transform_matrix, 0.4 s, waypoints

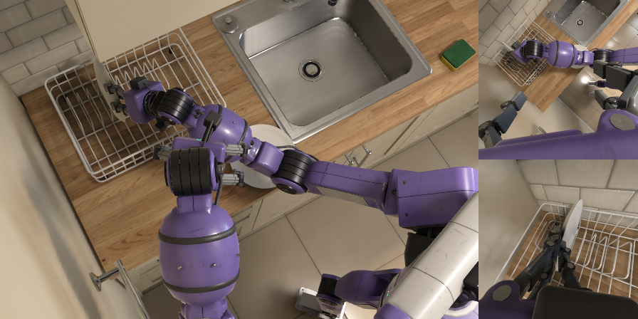R 831 -327 1099, 77 -20 -61, -48 -81 -35, 3. L 525 -118 1435, 7 -43 -90, -99 -14 -1, 128. Camera 411 237 2473, 4 -33 -94, -96 -27 6
right matrix: 0.425 -0.481 0.767 0.831 -0.559 -0.806 -0.196 -0.327 0.712 -0.345 -0.612 1.099; gripper: 0.003
left matrix: 0.124 -0.990 0.070 0.525 -0.893 -0.142 -0.427 -0.118 0.432 -0.010 -0.902 1.435; gripper: 0.128

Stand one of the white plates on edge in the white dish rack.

right matrix: 0.429 -0.483 0.764 0.830 -0.563 -0.804 -0.191 -0.327 0.706 -0.348 -0.617 1.097; gripper: 0.043
left matrix: 0.124 -0.990 0.070 0.525 -0.893 -0.142 -0.427 -0.118 0.432 -0.009 -0.902 1.435
